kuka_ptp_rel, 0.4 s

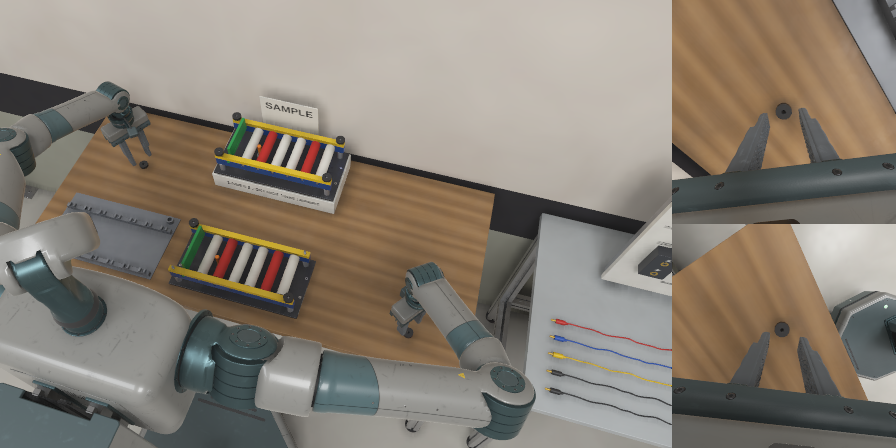R joints 52 81 -83 114 72 -65 -17, 414 -500 876, 0 1 -100, -80 60 1, 42. L joints 71 39 -90 54 85 -71 -103, 722 428 855, 0 0 -100, -87 49 0, 45. Torso joints 829. Base. Camera -145 -449 2235, 50 14 -86, 28 -96 1

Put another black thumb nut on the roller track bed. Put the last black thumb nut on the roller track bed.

R: PTP_REL {A1 -1.05, A2 -0.66, A3 -0.33, A4 -1.10, A5 -0.75, A6 1.28, A7 -0.05}
L: PTP_REL {A1 0.01, A2 0.10, A3 -0.01, A4 0.21, A5 -0.04, A6 0.01, A7 0.12}
